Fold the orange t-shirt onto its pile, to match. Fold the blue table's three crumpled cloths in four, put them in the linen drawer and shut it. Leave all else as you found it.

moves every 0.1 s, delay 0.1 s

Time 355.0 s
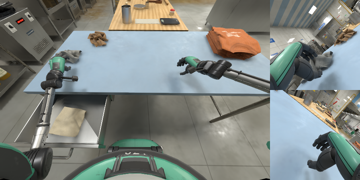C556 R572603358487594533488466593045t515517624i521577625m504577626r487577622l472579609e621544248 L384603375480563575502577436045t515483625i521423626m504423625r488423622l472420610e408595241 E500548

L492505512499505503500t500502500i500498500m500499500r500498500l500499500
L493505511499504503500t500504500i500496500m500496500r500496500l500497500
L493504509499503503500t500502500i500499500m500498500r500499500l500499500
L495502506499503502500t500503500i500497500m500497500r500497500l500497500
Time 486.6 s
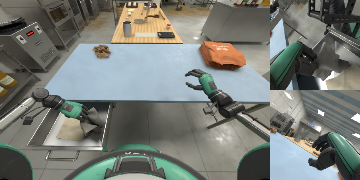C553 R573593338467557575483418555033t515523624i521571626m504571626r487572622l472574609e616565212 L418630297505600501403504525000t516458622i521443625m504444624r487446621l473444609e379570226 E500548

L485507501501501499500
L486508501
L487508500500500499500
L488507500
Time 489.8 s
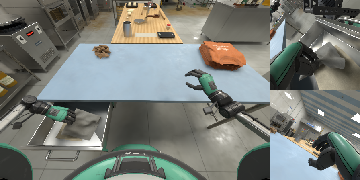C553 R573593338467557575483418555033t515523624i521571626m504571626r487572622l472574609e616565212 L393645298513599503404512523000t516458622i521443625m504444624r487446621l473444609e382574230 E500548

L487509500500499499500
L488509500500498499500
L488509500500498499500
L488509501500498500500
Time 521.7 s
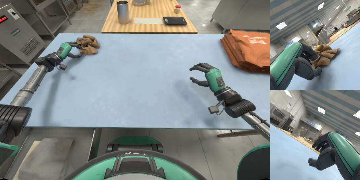C559 R573589328467557575483418555033t515523624i521571626m504571626r487572622l472574609e612563201 L400600392532567567471574440031t516477624i521431625m504431625r487431622l473428610e397572267 E500548

L498502501t496523500i500496500m500496500r500496500l500496500
L498502501t496522500i500496500m500496500r500496500l500496500
L498502501t496522499i500496500m500496500r500496500l500496500
L498503502t496520499
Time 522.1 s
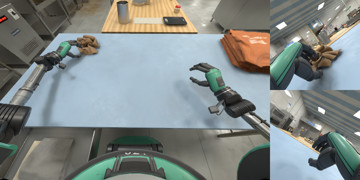C559 R573589328467557575483418555033t515523624i521571626m504571626r487572622l472574609e612563201 L400599393532567567471575440043t516484624i521426625m504426625r487425622l473423610e397571268 E500548

L498503501t495519499
L498504501t495517499
Lt495515499
Lt495514498
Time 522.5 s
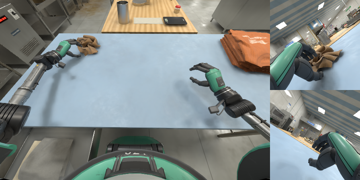C559 R573589328467557575483418555033t515523624i521571626m504571626r487572622l472574609e612563201 L400598393532567567472574440050t516488625i521423625m504423625r487423622l473421610e396571268 E500548

Lt495513498
Lt494512499
Lt494510499
Lt495509499
Lt495507499
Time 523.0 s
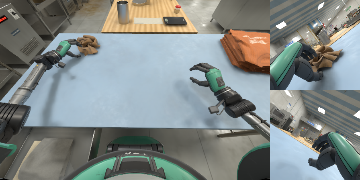C559 R573589328467557575483418555033t515523624i521571626m504571626r487572622l472574609e612563201 L400598393532567567471574439050t515488624i521423625m504423625r487423622l473421610e396571268 E500548

Lt496506500
Lt496505500
Lt497504500
Lt497504500
L500502500499499500500t498504500
L501500500497497500500t499504500l500499500
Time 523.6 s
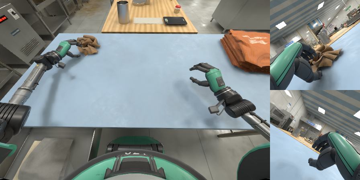C559 R573589328467557575483418555033t515523624i521571626m504571626r487572622l472574609e612563201 L400598393532567567471574439047t514485623i521423625m504423625r487423622l473421610e397571268 E500548

L502498499496495500500t501500501i500501500m500501500l500500499
L503496498495493499500t502494501i500504500m500502500
L504494498494492499500t503489499i500506499m500503499l500501500
L504493498493491499500t501498500i500499500m500499500
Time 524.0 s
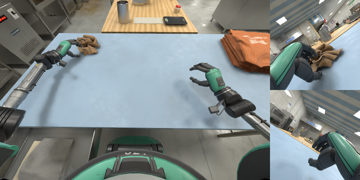C559 R573589328467557575483418555033t515523624i521571626m504571626r487572622l472574609e613563200 L400598392527572565477570432043t514482624i521426625m504424625r487423622l473421609e391569263 E500548

L505494498493491499500i500497500m500499500r500501500
L505495499493491499500
L503496498493492499500
L500498497496495499500
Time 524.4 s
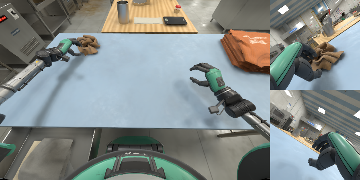C559 R573589328467557575483418555033t515523624i521571626m504571626r487572622l472574609e613563201 L402595392519577560488563423043t515482624i521424625m504424625r487423622l473421609e383557262 E500548

hold
Le498494502
hold
hold
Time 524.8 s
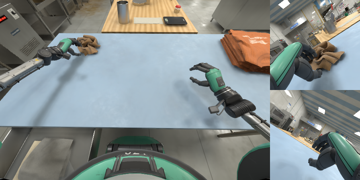C559 R573589328467557575483418555033t515523624i521571626m504571626r487572622l472574609e613563201 L402595391518579559490561422043t515482624i521424625m504424625r487424622l473421609e382553262 E500548

Le499495502
hold
hold
Le500496501
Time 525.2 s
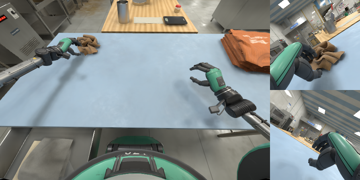C559 R573589328467557575483418555033t515523624i521571626m504571626r487572622l472574609e613563200 L402594391518579559490561422043t515482624i521424625m504424625r487424622l473421609e381551263 E500548

L502498500498497499500
L504495500494492499500
L505496499491489499500i500501500m500501500l500501500e498462512
L501496499490486499500e501463513
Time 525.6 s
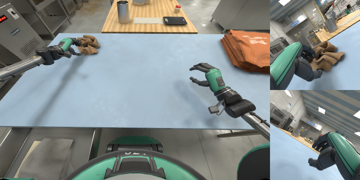C559 R573589328467557575483418555033t515523624i521571626m504571626r487572622l472574609e613563201 L403594391515581556497557418043t515482624i521424625m504424625r487424622l473421609e381541266 E500548

L502500499488486499500t501498500m500500501r500501500
L502499500488485498500t501500500m500501500
L502499501488485499500t500498500i500501500
L502500501488485499500t500500501
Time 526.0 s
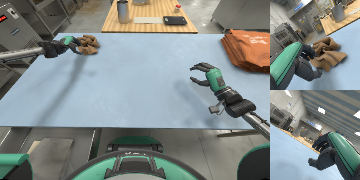C559 R573589328467557575483418555033t515523624i521571626m504571626r487572622l472574609e613563200 L404593391508588546514545412042t515481624i521425625m504424626r487424622l473422609e383531270 E500548

L502500502489486499500t500498500l500501500
L503500502489486499500t500501500e514493516
L503501503489486499500t500500499r500501500
L502501503489486499500
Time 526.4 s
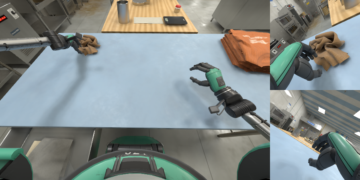C559 R573589328467557575483418555033t515523624i521571626m504571626r487572622l472574609e613563200 L404593391501595532533530411040t515480624i521426625m504425625r487424622l473423609e388525277 E500548

L502502503490487499500t500499500i500501500m500501500
L502501504490488499500
L502502504491489499500m500500501l500501500
L501503504492489499500m500500501
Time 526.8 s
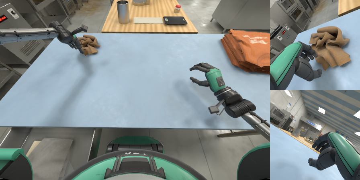C559 R573589328467557575483418555033t515523624i521571626m504571626r487572622l472574609e613563200 L405594392498599515552514416039t515480624i521426625m504426625r487425622l473423609e397524286 E500548

L501503503493490499500
L501502503494492499500m500501499
L500503503494493500500r500501500
L500502503495494500500
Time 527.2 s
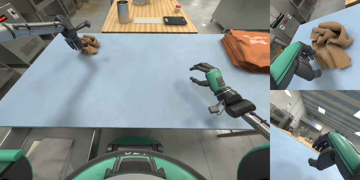C559 R573589328467557575483418555033t515523624i521571626m504571626r487572622l472574609e613563200 L406596393499600505563505423039t515480624i521426625m504427625r487425622l473424609e405526291 E500548

L501501502497496500500
L500501500499498500500
hold
hold
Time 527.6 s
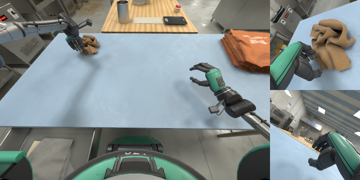C559 R573589328467557575483418555033t515523624i521571626m504571626r487572622l472574609e612563200 L406596393499600501567501426039t515480624i521426625m504427625r487426622l473424609e408527292 E500548

L500499500
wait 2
L500501500
L500503500
L499505500
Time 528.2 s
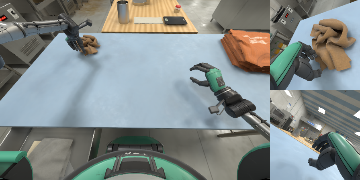C559 R573589328467557575483418555033t515523624i521571626m504571626r487572622l472574609e613563200 L406597393499600501567502426039t515480624i521426625m504427625r487426622l473424609e408528292 E500548

L499506501
L499507501
L500508500
L500509501
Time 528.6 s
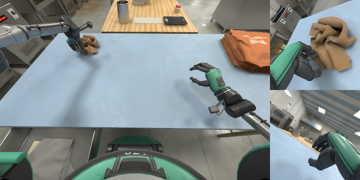C559 R573589328467557575483418555033t515523624i521571626m504571626r487572622l472574609e613563200 L405600393499600501567501426039t515480624i521426625m504427625r487426622l473424609e409529293 E500548

L499508501
L499508501
L499507501
L500507500
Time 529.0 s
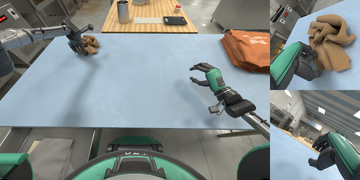C559 R573589328467557575483418555033t515523624i521571626m504571626r487572622l472574609e612563201 L405603394499600501567502426039t515480624i521427625m504427625r487426622l473424609e410532294 E500548

L499509500
L499509501
Lr500501500
Lt501495500i500501500r500505500l500506500
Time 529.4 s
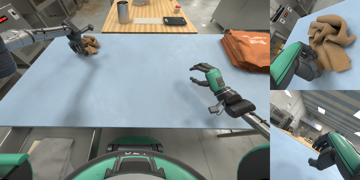C558 R573589328467557575483418555033t515523624i521571626m504571626r487572622l472574609e612563201 L405603395499600501568502426039t514481624i521427625m504427625r487426622l473424609e410532294 E500548

Lt501491499i500503500m500501500
Lt502489499i500504500m500502500
L499508500t502484497i500507499m500504500r500502500
L500506499t502487497i500508499m500504500r500502500l500502500
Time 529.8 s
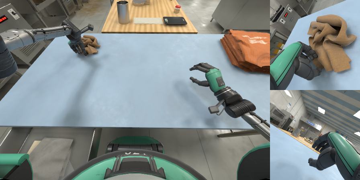C559 R573589328467557575483418555033t515523624i521571626m504571626r487572622l472574609e612563201 L405603395499600502568502426029t515473623i520429625m504429625r487431622l473429609e410532294 E500548

Lt501490498i500508499m500504500r500503500l500503500
Lt500494499i500506499m500504500r500504500l500504500
Lt500497500m500503500r500504500l500504500
Li500503500m500502500r500504500l500504500
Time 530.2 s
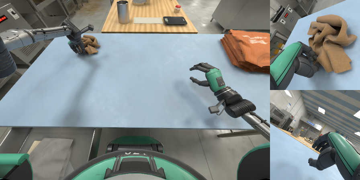C559 R573589328467557575483418555033t515523624i521571626m504571626r487572622l472574609e612563201 L405603395498600502567502426009t516460621i520438623m504435624r487436622l473434609e410532294 E500548

Lt500501500m500502500r500503500l500503500
Lt500499500i500503500r500503500l499503500
Lt500497500i500503500m500502501
Lt500496499i500504500m500502500l500502500
Lt500495498i500504499m500502500r500502500l500502500
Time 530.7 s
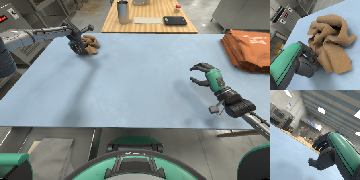C559 R573589328467557575483418555033t515523624i521571626m504571626r487572622l472574609e612563201 L405603395498600502567502426005t516459621i520440624m504438624r487440622l472438609e410532294 E500548

Lt500495498i500505499m500503500r500503500l500502500
Lt500495499l500502500
hold
Lt500494498i500505499l500501500
Li500506499m500502500r500501500l500502500
Lt500494498
Lt500493498r500502500
Li500506498m500503499l500501500
hold
Lt500492497i500507498r500501500l500501500
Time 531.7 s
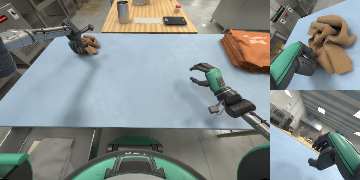C559 R573589328467557575483418555033t515523624i521571626m504571626r487572622l472574609e612563201 L405603395498600502567502426000t517458622i521442624m504442624r487445622l473443609e410532294 E500548

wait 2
L502504498
L504502496500500501500
L504500494501501502500
L505498493502501502500l500501500
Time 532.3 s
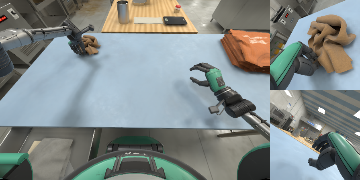C559 R573589328467557575483418555033t515523624i521571626m504571626r487572622l472574609e612563201 L406602393497600502567504426000t517457622i521442625m504442624r487445622l473443609e409531293 E500548

L506496492502500502500i499507498r500501500
L506494492502500502500t500492497m500503499
L508493492503501502500e493487495
L508494491503501502500i500507498e493488495
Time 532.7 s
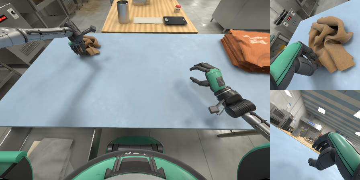C559 R573589328467557575483418555033t515523624i521571626m504571626r487572622l472574609e613563200 L408601390494600506567508426000t516457622i521443625m504443624r487446622l473444609e405528291 E500548

L509495490503501503500t501491497e492493494
L510496489503501503500e491498494
L510496489503501502500i499508497m500503499r500501500l500501500e490501494
L511497489503501502500
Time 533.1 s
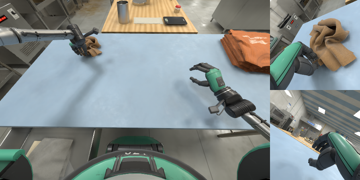C559 R573589328467557575483418555033t515523624i521571626m504571626r487572622l472574609e613563201 L412599386490599511565515425000t516457622i521442625m504443624r487446622l473444609e402525289 E500548

L511498488502501502500t500491496
L513497488503502502500
L513497487503502503500
L514498486503502503500
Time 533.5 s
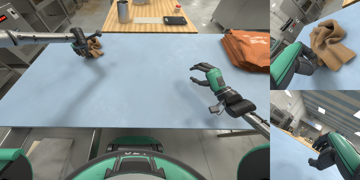C559 R573589328467557575483418555033t515523624i521571626m504571626r487572622l472574609e613563200 L418597381487598517562521425000t516457622i520443625m504443624r487447622l473445609e398523286 E500548

L514499485503502502500
L514499485503502502500
L515498486503502503500
L515498486503501503500
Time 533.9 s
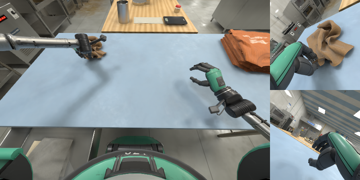C559 R573589328467557575483418555033t515523624i521571626m504571626r487572622l472574609e613563200 L424596375483596522559527424000t516457622i520443625m504443624r487447622l473445609e396523285 E500548

L516499485503502503500e501495500
L516499485503502502500
L516499485503502502500
L515499485503502503500
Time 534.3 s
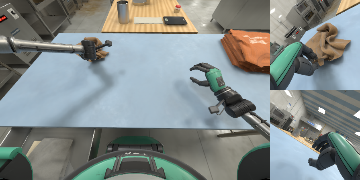C559 R573589328467557575483418555033t515523624i521571626m504571626r487572622l472574609e613563201 L430596369480594527556533424000t516457622i520443625m504443624r487447622l473445609e397522285 E500548

L515499486503502503500
L515499486503502502500e499505500
L515499486503503502500e499509500
L515499486503503502500e499507500
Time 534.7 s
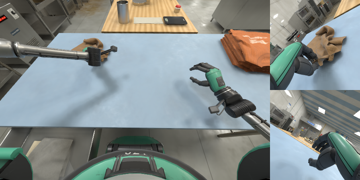C559 R573589328467557575483418555033t515523624i521571626m504571626r487572622l472574609e612563200 L436595364478592532553538424000t516457622i520443625m504443624r487447622l473445609e397523285 E500548

L515499487503503502500
L515500487502504502500
L514499488502504501500
L513499488503503501500
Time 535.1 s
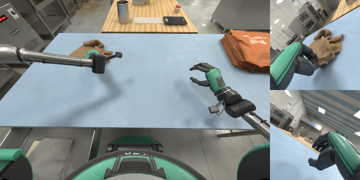C559 R573589328467557575483418555033t515523624i521571626m504571626r487572622l472574609e612563200 L443595358477590537547543423000t516457622i520443625m504443624r487447622l473445609e397525285 E500548

L513499488503503501500
L512499488502503502500
L512500489502503502500
L512500490502502501500e507499505
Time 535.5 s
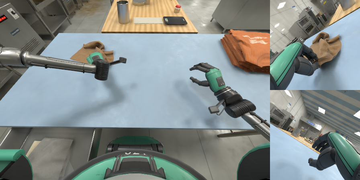C559 R573589328467557575483418555033t515523624i521571626m504571626r487572622l472574609e613563200 L448595353477588541543547423000t516457622i520443625m504443624r487447622l473445609e399526287 E500548

L511500491502502501500
L510499492502502501500
L509500492502502501500
L509499492502502501500
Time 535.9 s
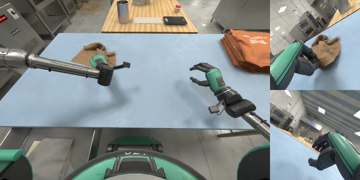C559 R573589328467557575483418555033t515523624i521571626m504571626r487572622l472574609e613563200 L453595349477586545540550423000t516457622i520443625m504443624r487447622l473445609e401526288 E500548

L507500493501502501500
L507500494501502501500
L506500495
L505499496501501500500
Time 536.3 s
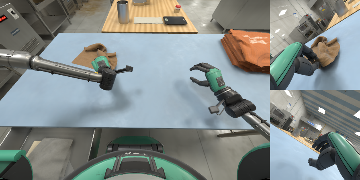C559 R573589328467557575483418555033t515523624i521571626m504571626r487572622l472574609e613563200 L455595347477585547537552423000t516457622i520443625m504443624r487447622l473445609e402526289 E500548

hold
hold
L500500500
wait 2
R497499501 L499499498500501500500
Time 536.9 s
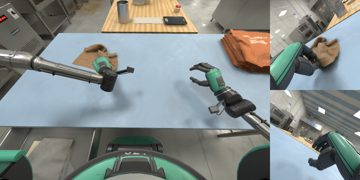C559 R573589328467557575483418555033t515523624i521571626m504571626r487572622l472574609e613563200 L456595346477585547537553423000t516457622i520443625m504443624r487447622l473445609e403526289 E500548

R494499502500499499500 L499499497
R491498503500498499500 L498499496500502500500
R489498503499498499500t500499500i500501500m500501500r500501500l500501500 L498500495500503500500
R487498504499497499500 L497500494501504500500
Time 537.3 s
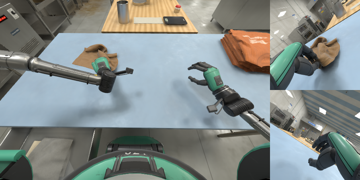C559 R569589329466558574481419555034t515523624i521571626m504571626r487572622l472574609e613563202 L456594345479585548534553422000t516457622i520443625m504443624r487447622l473445609e401526288 E500548

R485498505499497499500m500501500 L497499494501504500500
R483498505498497498500t500499500 L497499493500504500500
R481497506498496498500i500501500m500501500r500501500l500501500 L496499492500504500500
R479497506498496498500 L495499491501505500500e486503489
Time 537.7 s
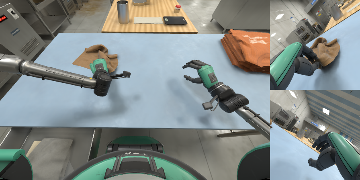C559 R563588331465560571477420556035t515522624i521572626m504572626r487573622l472575609e614564206 L455594343481585550530553421000t516457622i520443625m504443624r487447622l473445609e398526286 E500548

R478498507499496498500t500499500i500501500m500501500 L495499491501506500500e485505487
R477498507499495498500 L495500491501506500500e484505486
R476498507498495498500t501498501i500501500m500501500r500501500l501501500 L494499491501506500500e483505484
R475498507498495498500t501499501 L494499490501506500500e483505483
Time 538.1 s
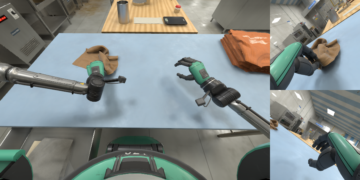C559 R554588334462563568471422556037t514521624i521573626m504573626r487574622l472575609e615565213 L453594339485584552523554419000t516457622i520443625m504443624r487447622l473445609e392527281 E500548

R474498507498495498500t500499500i500501500l500501500 L494499490501506500500e483505482
R473498507498495497500 L494499490501507500500e484505480
R473499507498494497500 L494499491501507500500e483505478
R473499507498494498500 L493499491501506500500e483505477
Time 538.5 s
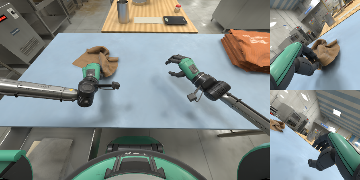C559 R541587338459567562463426556039t515520624i521574626m504574626r487574622l472576609e616567225 L450593335490583555514556418000t516457622i520443625m504443624r487447622l473445609e383529271 E500548

R474500507498494499500 L493500491500506500500e483505475
R474500506499494499500 L493500491500507500500e485506473
R474499506499493498500 L493499492501507500500e485505472
R474500506498493499500 L493499492501506499500e486504472
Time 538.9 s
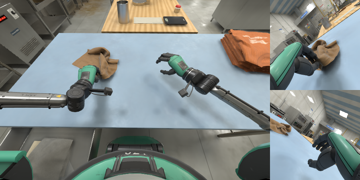C559 R529587340455569556456428554040t515519624i521574626m504574626r487574622l472576609e615566236 L447594331495583556506556418000t516457622i520443625m504443624r487447622l473445609e376531260 E500548

R476500506498494499500 L493498492501506499500e489505471
R476501505498495499500 L493499493501506500500e489504471
R477501505499495499500 L493499493501506500500e491503472
R478501505499495499500 L494499494501505500500e492505473
